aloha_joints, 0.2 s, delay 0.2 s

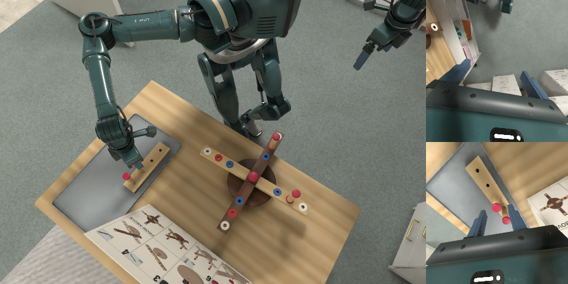R joints 79 118 -85 102 -86 84 -106, 207 -615 144, 1 0 -100, 100 0 1, 46. L joints 111 36 -84 106 -69 102 -107, 398 123 312, 0 0 -100, 0 100 0, 110. Torso joints 380. Base. Camera 606 -571 965, -34 21 -91, 56 83 -2
[1.929, 0.635, -1.466, 1.850, -1.198, 1.786, -1.869, 1.00, 1.384, 2.064, -1.488, 1.778, -1.498, 1.460, -1.853, 0.42, 0.380, 0.000, 0.000, 0.000]

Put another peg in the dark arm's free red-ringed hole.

[1.929, 0.634, -1.467, 1.849, -1.198, 1.787, -1.869, 1.00, 1.379, 2.067, -1.491, 1.757, -1.499, 1.455, -1.877, 0.42, 0.380, 0.000, 0.000, 0.000]
